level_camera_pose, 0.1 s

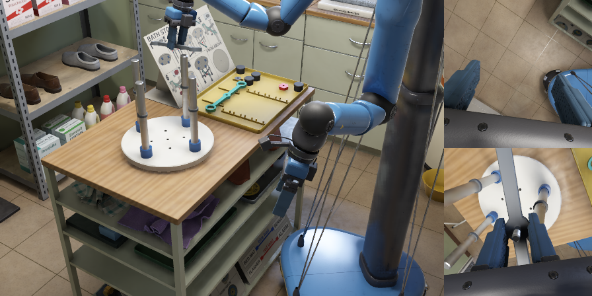R -158 721 1683, -21 97 -12, 77 25 59, 28. L 136 816 996, -30 95 -7, 17 12 98, 94. Base. Camera 1047, 0 56 83, 100 1 0
R460680671479597488577525559028 L534704499470595493517512598094 B500500500

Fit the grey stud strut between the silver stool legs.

R455678657478597496566518573000
